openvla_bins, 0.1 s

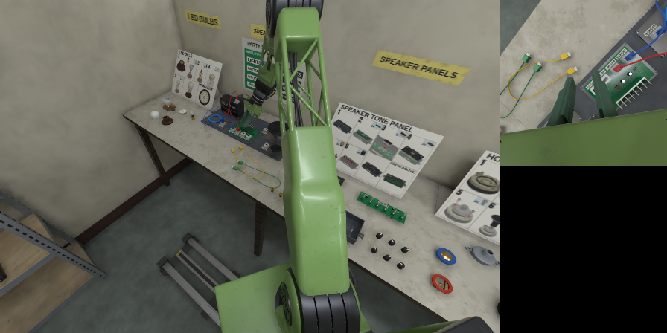R -36 -221 1104, -47 70 53, -33 -70 63, 29. Base. Camera 785, 0 -68 -74

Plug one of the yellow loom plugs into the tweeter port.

130 140 131 126 124 141 71 128 128 128
